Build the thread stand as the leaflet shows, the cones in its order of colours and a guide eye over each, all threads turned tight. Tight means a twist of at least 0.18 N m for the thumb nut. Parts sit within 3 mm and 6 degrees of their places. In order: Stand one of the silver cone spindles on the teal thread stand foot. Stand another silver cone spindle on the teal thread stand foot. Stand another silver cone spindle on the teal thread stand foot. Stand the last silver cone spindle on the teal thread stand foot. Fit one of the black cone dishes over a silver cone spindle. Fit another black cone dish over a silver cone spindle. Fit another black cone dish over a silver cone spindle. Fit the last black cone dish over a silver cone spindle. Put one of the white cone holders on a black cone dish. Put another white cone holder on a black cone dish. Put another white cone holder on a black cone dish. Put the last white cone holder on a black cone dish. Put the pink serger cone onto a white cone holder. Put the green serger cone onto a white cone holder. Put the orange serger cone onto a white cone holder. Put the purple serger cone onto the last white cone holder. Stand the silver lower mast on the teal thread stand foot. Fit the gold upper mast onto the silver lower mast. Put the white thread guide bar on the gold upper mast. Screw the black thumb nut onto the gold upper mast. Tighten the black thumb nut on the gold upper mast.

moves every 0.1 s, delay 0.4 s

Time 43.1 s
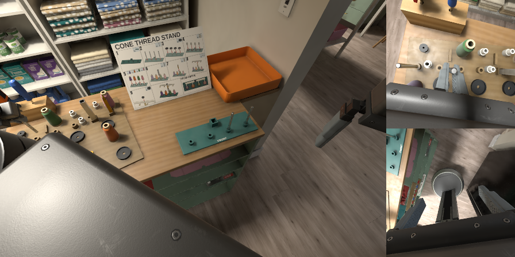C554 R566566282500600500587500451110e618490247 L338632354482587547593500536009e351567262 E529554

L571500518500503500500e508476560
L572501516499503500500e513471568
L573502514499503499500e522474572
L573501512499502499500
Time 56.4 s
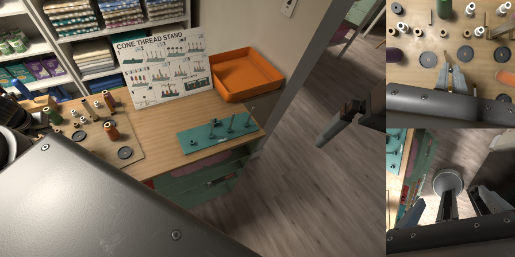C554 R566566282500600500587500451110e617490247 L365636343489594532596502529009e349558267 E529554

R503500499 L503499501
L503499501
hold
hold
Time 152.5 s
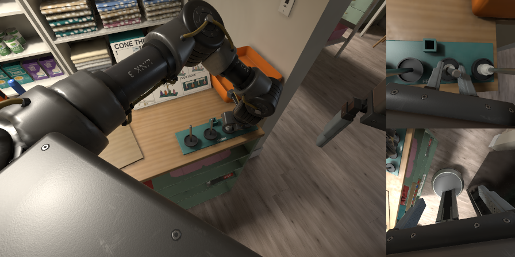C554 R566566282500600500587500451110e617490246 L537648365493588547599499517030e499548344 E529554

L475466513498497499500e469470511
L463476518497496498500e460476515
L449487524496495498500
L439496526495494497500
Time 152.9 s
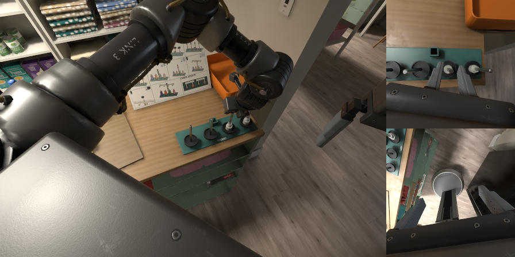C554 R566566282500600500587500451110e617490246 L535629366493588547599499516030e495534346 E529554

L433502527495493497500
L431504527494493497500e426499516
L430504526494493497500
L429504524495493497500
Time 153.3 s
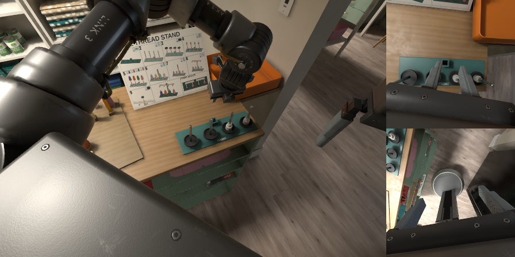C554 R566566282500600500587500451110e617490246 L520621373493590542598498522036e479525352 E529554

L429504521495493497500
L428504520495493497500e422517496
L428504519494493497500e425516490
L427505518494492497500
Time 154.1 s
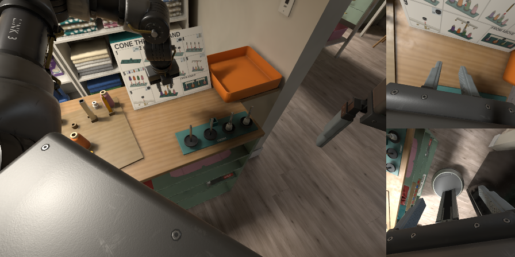C554 R566566282500600500587500451110e618490246 L466624391494596527591494540036e422530357 E529554

L427504509495492498500
L426504508494493499500
L425503506494493499500
L427504505495493499500
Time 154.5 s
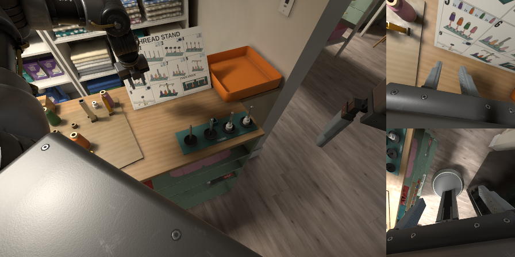C554 R566566282500600500587500451110e618490246 L438626396495598520587494549036e399536349 E529554

L429507503495492499500
L434511502496493499500
L445519501496494500500
L457527500497496500500
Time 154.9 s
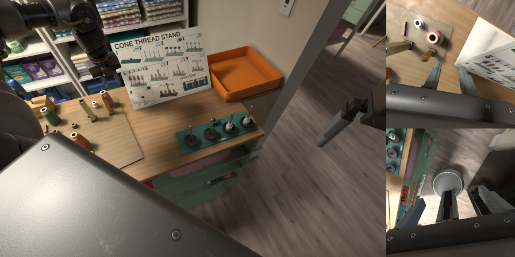C554 R566566282500600500587500451110e618490246 L409627399496599512581497558036e386540341 E529554

L473535500498498501500
L485538500e507521505
L494533500500499501500
L498523500
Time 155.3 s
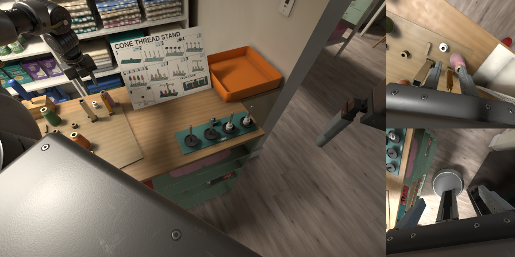C554 R566566282500600500587500451110e618490246 L386633400497600505576499565036e382543339 E529554

L500511500
hold
hold
hold
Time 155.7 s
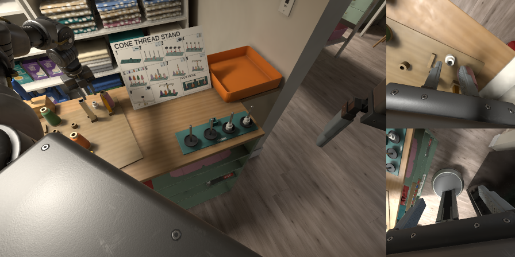C554 R566566282500600500587500451110e618490246 L380646400496600504575501566036e385550341 E529554

L500501500
L500507500
L500513500
L501517500
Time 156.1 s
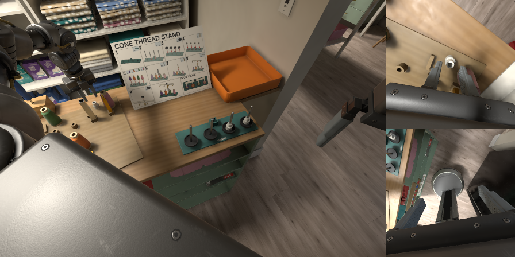C554 R566566282500600500587500451110e617489246 L380648400496600504575500566036e385552341 E529554

L500517500
L500514500
L500510500
L501505500
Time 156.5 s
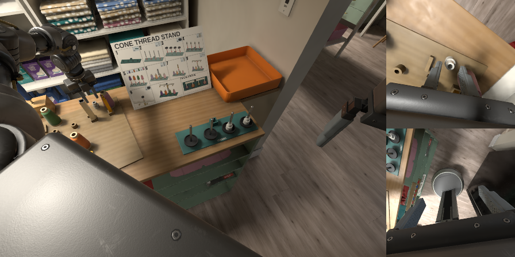C554 R566566282500600500587500451110e618490246 L380651400496600504575500567036e386553342 E529554

L500502499
hold
L500500500500500499464
hold
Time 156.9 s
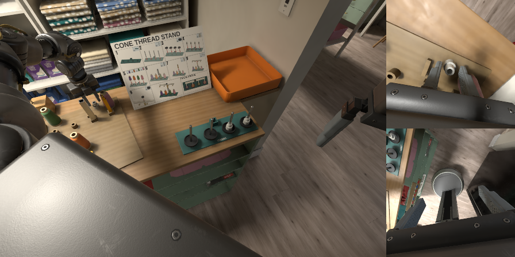C554 R566566282500600500587500451110e618489246 L380656400496600504575500566036e388556343 E529554

hold
hold
hold
hold
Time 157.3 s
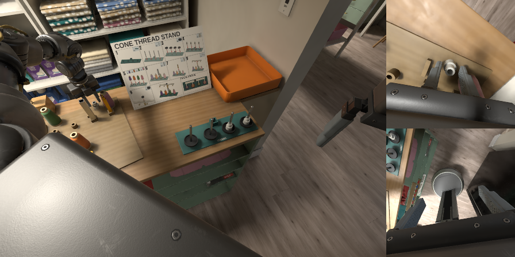C554 R566566282500600500587500451110e618490246 L380656400496600504575500566036e388556343 E529554

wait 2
L500488499
L501475499
L503458499
L507449499
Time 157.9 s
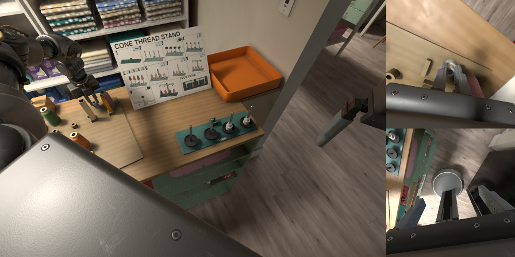C554 R566566282500600500587500451110e618490246 L380657400497600504575500566017e388557343 E529554

L513445499
L519449499500501501500
L526457499
L534466498499501500500
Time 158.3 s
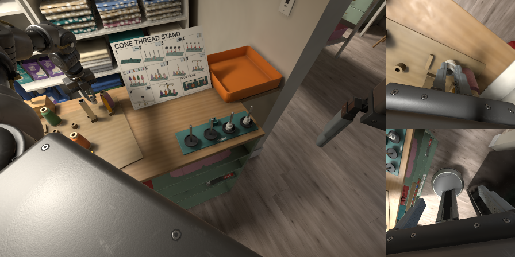C554 R566566282500600500587500451110e618489246 L380648400497600504575499566017e385552341 E529554

L542478496499501500500e507488505
L548487495499502500500e510488507
L554492494
L558494492e516489511
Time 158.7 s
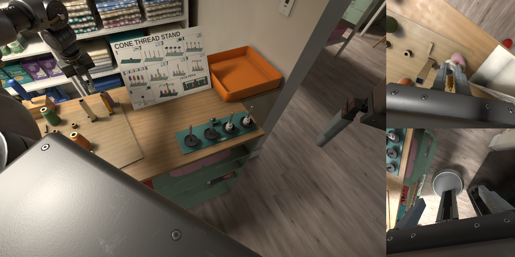C554 R566566282500600500587500451110e618490246 L388627400496600505575499566017e382545338 E529554

L559495491500502499500e519489513
L560495489
L559495488500502499500e525488515
L559495487499502500500e527487515
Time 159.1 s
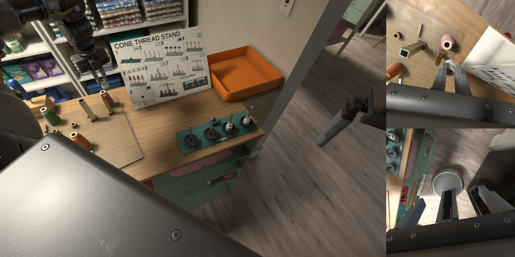C554 R566566282500600500587500451110e617489246 L407622398496600504576500564017e385540341 E529554

L558494486e529488515
L559495484500502500500e531491515
L558495482e533489514
L558495481500502499500e537484513
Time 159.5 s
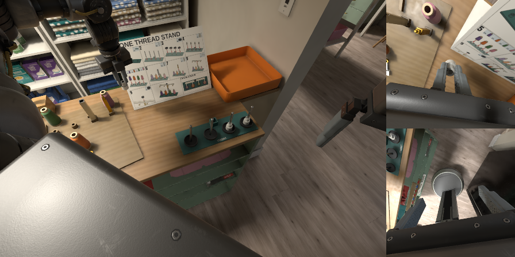C554 R566566282500600500587500451110e618490246 L430620394497600505578500563017e393536346 E529554

L556495480499502499500e539485512
L556495479e539488511
L556495478500502500500
L556495477
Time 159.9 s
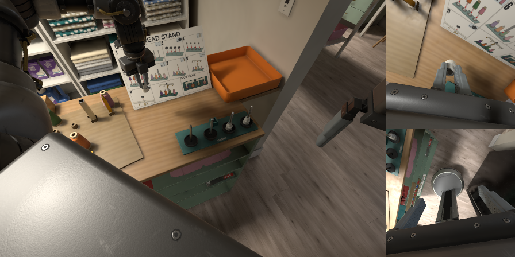C554 R566566282500600500587500451110e617490246 L449619388496600505579500561017e405532351 E529554

L554496476500502500500
L554496474499502499500e545493505
L554496473e549486501
L554498472500502499500e550487499
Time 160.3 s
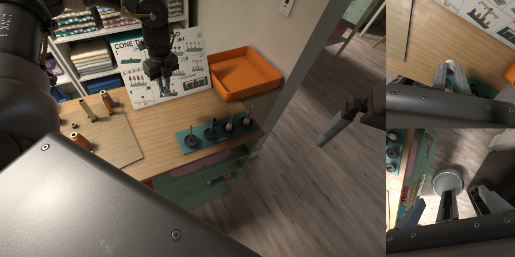C554 R566566282500600500587500451110e617490246 L473617379497600505581500559017e420527356 E529554

L552501471e550494498
L550506471500502500500e549500497
L542511475
L532516480
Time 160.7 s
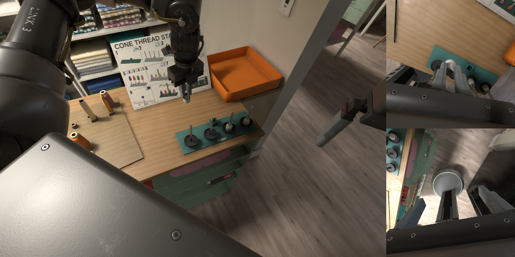C554 R566566282500600500587500451110e618490246 L494615370497600504582500557017e438524358 E529554

L519518487
L509517494
L502511498
hold
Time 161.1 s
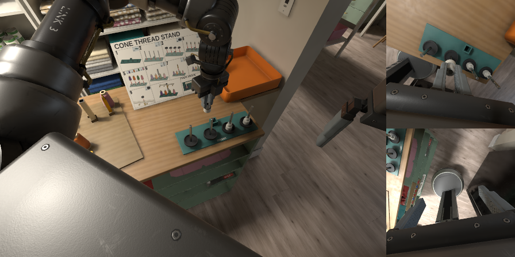C554 R566566282500600500587500451110e617490246 L511617360497600505583500556017e457523357 E529554

hold
hold
L500503500
L500508500
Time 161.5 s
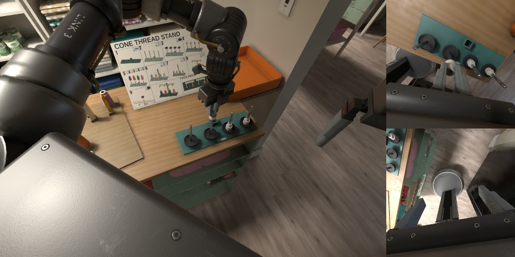C554 R566566282500600500587500451110e617489246 L516624357497600504583500556017e463527357 E529554

L500517500
L500525501
L500537500
L500544500
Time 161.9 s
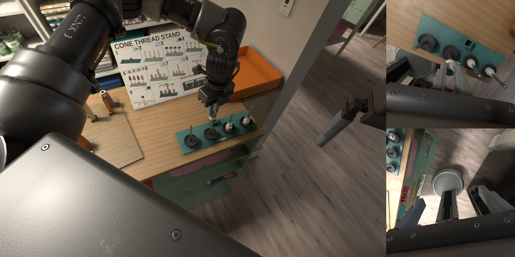C554 R566566282500600500587500451110e617490246 L516624357497600504583500556017e463528357 E529554

L500546499
L500541500e507526501
L500531500500501499500
L499521500
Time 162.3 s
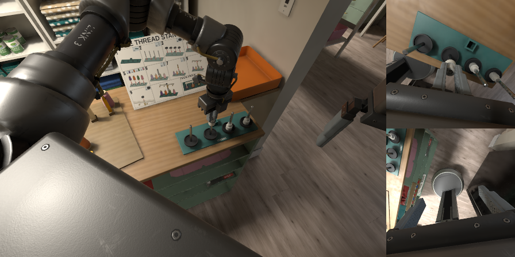C554 R566566282500600500587500451110e618490246 L516635357497600504583500556017e465534358 E529554

L499511499
hold
L500500500
hold
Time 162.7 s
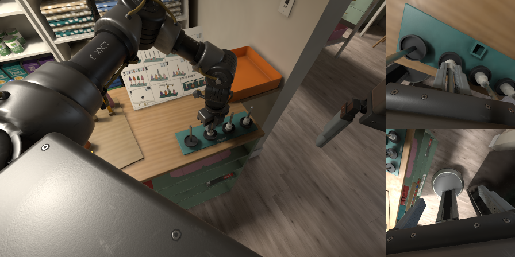C554 R566566282500600500587500451110e617490246 L516650357497600504583500555017e468546359 E529554

hold
L500500500500500500513
hold
hold
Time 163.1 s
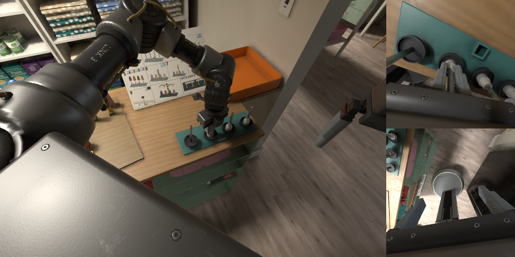C554 R566566282500600500587500451110e618490246 L516652357498600504584500555017e468548359 E529554

hold
L500493500
L500482500
L500466500
L500452500
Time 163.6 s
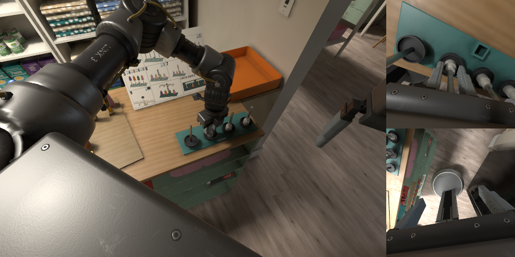C554 R566566282500600500587500451110e618490246 L516652357498600504584500555030e468548359 E529554

L497445500
L491449499e485462497
L480459499500502501506
L468470499501504500500
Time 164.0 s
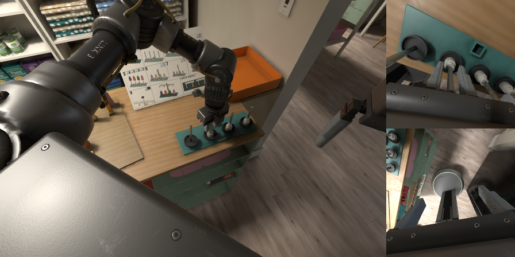C554 R566566282500600500587500451110e617490246 L516646357498600504584499555030e466544359 E529554

L453481499501505500500
L440493498501506500500
L431501497501507500500
L427506497501508500500e430503495
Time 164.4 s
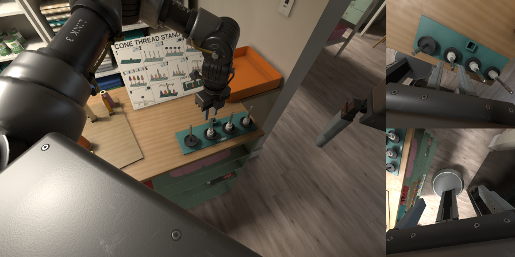C554 R566566282500600500587500451110e617490246 L512627357498600505584499554030e460529358 E529554

L426507497501508501500
L427508497501508501500
L427508496502508501500
L426509497502508500500
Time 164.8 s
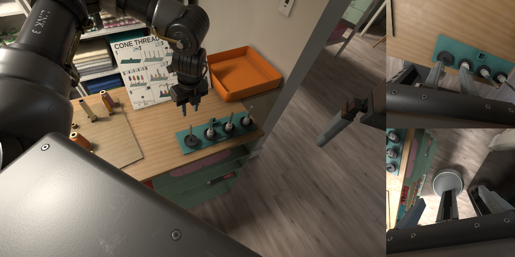C554 R566566282500600500587500451110e617490246 L495622356499600507587498549036e439526359 E529554

L426509497502508500500e420521461
L425509497502508501500
L427508497502508501500
L426509496502508501500
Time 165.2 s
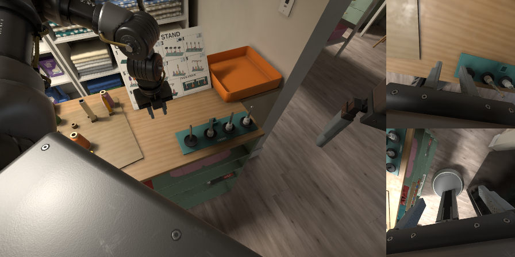C554 R566566282500600500587500451110e617490246 L463625355499600509593497537036e410530353 E529554

L427509497502508501500
L426509496502508501500e450539429
L425509497502508501500e462524431
L423508497502508502500e470504436
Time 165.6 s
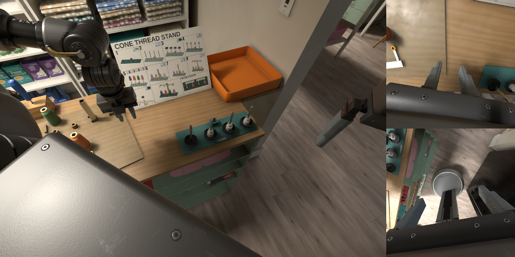C554 R566566282500600500587500451110e618490246 L439628354500599511596497528036e379540335 E529554

L425508498502508501500e477490443
L425508499502508501500e483483450
L425508499503508502500
L426509499503508502500
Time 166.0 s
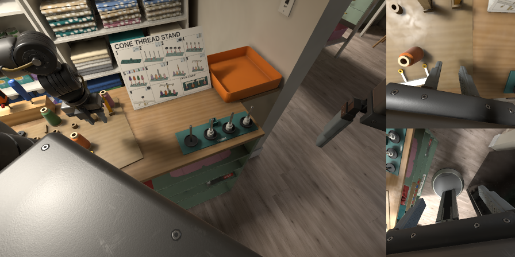C554 R566566282500600500587500451110e618490246 L411632352502599513598496518036e359555308 E529554

L427510499503508501500
L426511498503508501500e496499482
L427512498503507501500e499502490
L428513498502507501500
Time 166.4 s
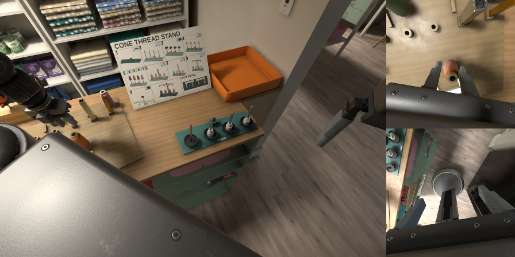C554 R566565282500600500587500451110e617489246 L378635351502599515600497505036e351550288 E529554

L434514499502507501500
L443514500502507502500
L457514500502505502500
L472513501
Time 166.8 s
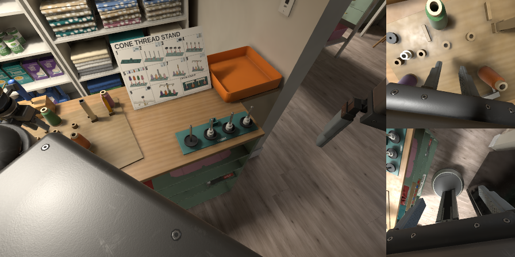C554 R566566282500600500587500451110e618490246 L349640350503598518600498495036e350550280 E529554

L486509501501501501500
L495504502
hold
L501500500500500500500
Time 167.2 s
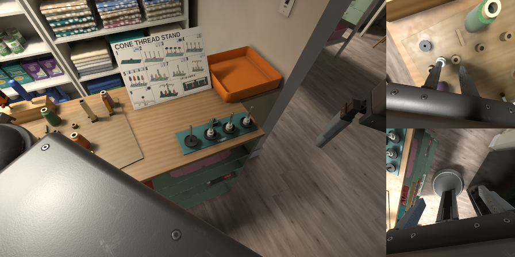C554 R566566282500600500587500451110e618490246 L327646349503598520599499486036e351550285 E529554

L501500500
hold
L500501500
L500507500
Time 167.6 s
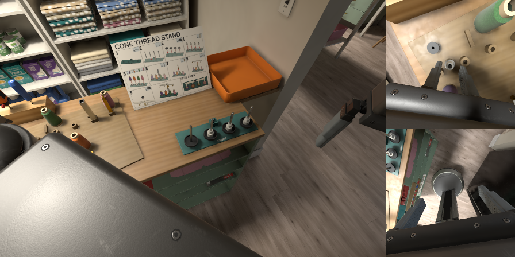C554 R566566282500600500587500451110e618490246 L323648349503598521599500485036e352551288 E529554

L501513500
L501517501e501511505
L500518500
L500515500
L500510499
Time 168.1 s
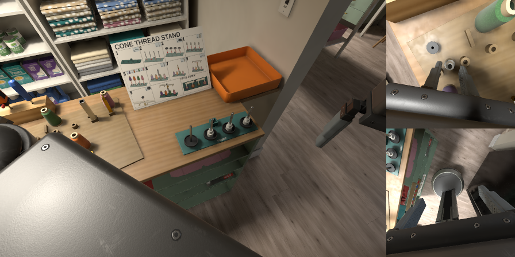C554 R566566282500600500587500451110e618490246 L323650349503598520599500485036e352552288 E529554

hold
hold
hold
L500500500500500500464
